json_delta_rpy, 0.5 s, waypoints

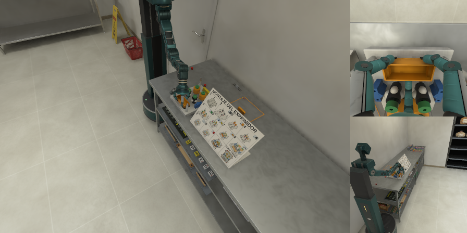R 671 -200 62, 1 1 -100, -85 53 0, 74, tips 0 -45 153, 39 23 152, -39 23 152. Base. Camera 1376 -753 1005, -50 36 -79, 54 84 3

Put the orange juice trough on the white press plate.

{"arm": {"position": {"x": 7.5, "y": 66.7, "z": 60.0}, "rotation": {"roll": 0.6, "pitch": -5.7, "yaw": 6.8}, "grip": 0.37, "thumb": {"thumb_x": 0.0, "thumb_y": 20.3, "thumb_z": 0.3}, "index": {"index_x": -6.6, "index_y": -3.8, "index_z": -0.2}, "middle": {"middle_x": 3.7, "middle_y": -2.3, "middle_z": 0.4}}, "base": {"forward": 0.2, "left": 0.0, "turn_left": 0.0}}
